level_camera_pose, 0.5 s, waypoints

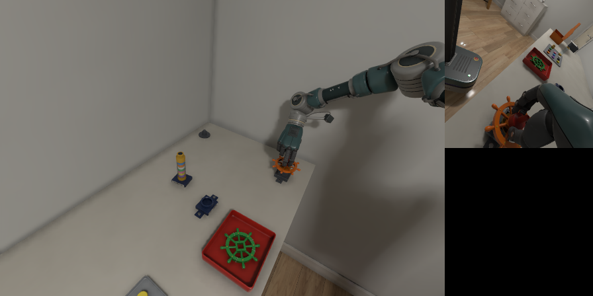R 291 485 591, 1 100 -1, -43 0 -90, 23, tips 15 28 124, 24 63 125, 6 69 125, -10 43 56, -22 42 51. Base. Camera 567, 4 60 80, 100 -7 0
R573621398501600499457500410023t500500500i500500500m500500500r500500500l500500500 B500500500

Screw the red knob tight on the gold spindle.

R573610397500600499457500410051t500485500i500517500m500514500r500497504l500497504
